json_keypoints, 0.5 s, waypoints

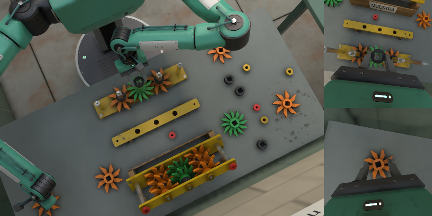R 664 -556 62, 21 -45 -87, -92 -40 -1, 57. L 401 3 177, 51 1 -86, 0 -100 -1, 40. Base. Camera 712 -60 1367, -14 8 -99, 43 90 1
{"right": {"points": [638.9, -501.8, 166.3, 698.8, -540.7, 62.5, 628.4, -571.1, 61.6]}, "left": {"points": [339.5, 2.6, 280.6, 400.5, -26.9, 177.1, 400.8, 33.5, 177.6]}, "base": [0.0, 0.0, 0.000]}

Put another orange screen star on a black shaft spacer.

{"right": {"points": [640.9, -500.5, 131.0, 700.8, -539.3, 27.2, 630.4, -569.8, 26.3]}, "left": {"points": [336.1, 1.9, 241.8, 397.1, -23.2, 138.4, 397.7, 27.4, 138.8]}, "base": [-0.1, 0.0, 0.000]}
